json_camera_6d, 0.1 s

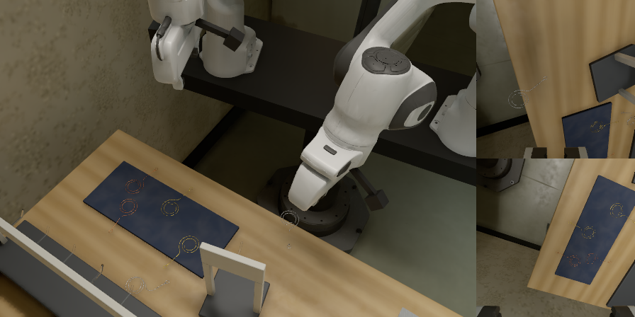R -95 -170 791, 3 65 76, -21 75 -63, 80. L 146 66 793, -23 73 64, -63 39 -67, 12. Camera 851, -1 -61 -79
{"right": {"position": [-0.095, -0.170, 0.791], "rotation": [0.977, 0.138, -0.163, -0.211, 0.746, -0.631], "gripper": 0.080}, "left": {"position": [0.146, 0.066, 0.793], "rotation": [0.746, 0.555, -0.369, -0.626, 0.395, -0.673], "gripper": 0.012}}

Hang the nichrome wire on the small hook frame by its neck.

{"right": {"position": [-0.095, -0.170, 0.791], "rotation": [0.977, 0.138, -0.164, -0.211, 0.747, -0.631], "gripper": 0.080}, "left": {"position": [0.135, 0.083, 0.812], "rotation": [0.557, 0.644, -0.524, -0.811, 0.287, -0.510], "gripper": 0.012}}
